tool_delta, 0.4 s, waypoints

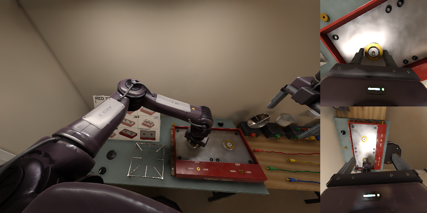R 409 276 223, 0 100 0, 8 0 -100, 110. L 200 613 312, 13 97 20, 84 0 -55, 58. Base. Camera 693, 0 70 71, 100 0 0

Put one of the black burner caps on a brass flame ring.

R500500500 L502500491500500500505 B500500500
